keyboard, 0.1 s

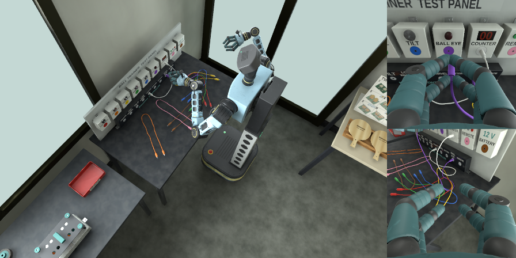R 279 1477 1438, -87 42 -24, -26 0 97, 22, tips 19 -19 131, 19 19 131, -19 19 131, -19 -19 131. L -115 1487 1168, -79 26 56, 58 -1 82, 0, tips 19 2 131, 19 -7 132, -19 -8 130, -19 8 130. Base. Camera 1731, 2 89 45, 100 -3 0

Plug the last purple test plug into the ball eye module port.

L> a6 f4 w3
